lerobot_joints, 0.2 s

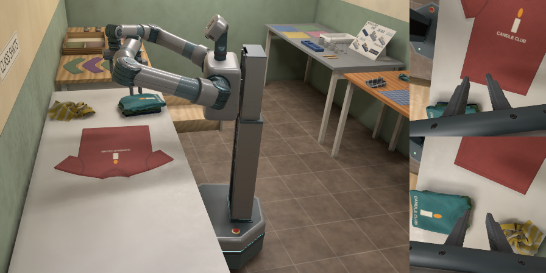R joints 105 32 -85 95 104 -102 -50, 612 -159 1037, 0 0 -100, 91 41 0, 38. L joints 111 22 -87 112 112 -93 36, 481 31 1036, 0 0 -100, 82 57 0, 38. Torso joints 609. Base. Camera 179 1858 1805, -3 -87 -49, -100 1 4
{"right_j1.pos": 104.9, "right_j2.pos": 32.4, "right_j3.pos": -85.0, "right_j4.pos": 94.9, "right_j5.pos": 103.7, "right_j6.pos": -101.6, "right_j7.pos": -50.0, "right_grip.pos": 29, "left_j1.pos": 110.8, "left_j2.pos": 21.6, "left_j3.pos": -86.9, "left_j4.pos": 112.1, "left_j5.pos": 111.7, "left_j6.pos": -92.5, "left_j7.pos": 36.0, "left_grip.pos": 29, "t1.pos": 608.6, "forward.pos": 0.0, "left.pos": 0.0, "turn_left.pos": 0.0}

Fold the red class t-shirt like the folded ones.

{"right_j1.pos": 104.8, "right_j2.pos": 32.5, "right_j3.pos": -85.1, "right_j4.pos": 95.1, "right_j5.pos": 103.7, "right_j6.pos": -101.6, "right_j7.pos": -50.0, "right_grip.pos": 29, "left_j1.pos": 110.8, "left_j2.pos": 21.6, "left_j3.pos": -86.9, "left_j4.pos": 112.2, "left_j5.pos": 111.7, "left_j6.pos": -92.5, "left_j7.pos": 36.1, "left_grip.pos": 29, "t1.pos": 608.6, "forward.pos": -7.9, "left.pos": 27.3, "turn_left.pos": 6.0}
